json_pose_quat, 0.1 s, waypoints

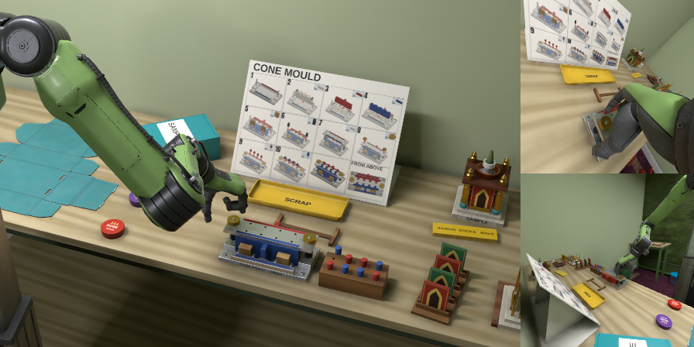R 311 -449 96, 1 -1 -100, 43 -90 1, 47, tips 15 2 124, 19 85 126, 6 44 74, -10 40 66. Base. Camera -1067 -646 1180, 82 7 -57, 9 -100 1
{"arm": {"position": [0.311, -0.449, 0.096], "rotation": [0.005, 0.975, 0.221, 0.005], "gripper": 0.047, "thumb": [0.015, 0.002, 0.124], "index": [0.019, 0.085, 0.126], "middle": [0.006, 0.044, 0.074], "ring": [-0.010, 0.040, 0.066]}, "base": [0.000, 0.000, 0.000]}

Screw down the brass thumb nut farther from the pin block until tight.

{"arm": {"position": [0.312, -0.463, 0.096], "rotation": [0.011, 0.972, 0.234, 0.008], "gripper": 0.050, "thumb": [0.016, 0.003, 0.124], "index": [0.015, 0.091, 0.125]}}
